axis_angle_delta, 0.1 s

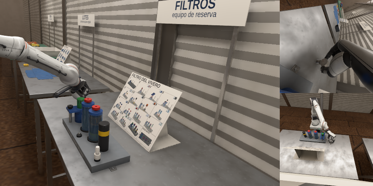R 638 397 54, 57 -1 -82, 2 100 1, 18, tips 21 38 176, 22 93 178, 9 61 94, -14 58 83, -30 57 75. Base. Camera 262 -720 507, 53 79 -29, 84 -53 9

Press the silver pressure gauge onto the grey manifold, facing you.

position: -0.1 -0.2 2.7; gripper: 0.3; thumb: 0.2 2.2 -0.6; index: 0.3 -2.0 -0.6; middle: 0.0 0.0 -0.3; ring: -0.1 0.1 -0.3; little: 0.0 0.1 -0.2
base: 0.0 0.0 0.0
